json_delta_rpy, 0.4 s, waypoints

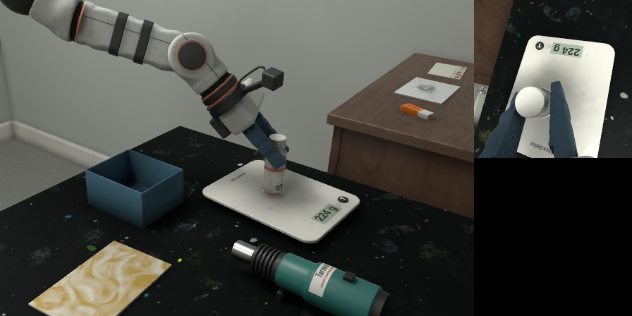R 569 -384 88, 64 -26 -73, -38 -93 0, 34. Camera 341 -1058 436, 21 87 -44, 98 -21 5

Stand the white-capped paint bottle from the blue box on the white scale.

{"arm": {"position": {"x": -0.4, "y": -0.5, "z": -0.9}, "rotation": {"roll": -0.1, "pitch": 0.1, "yaw": -0.3}, "grip": 0.67}}
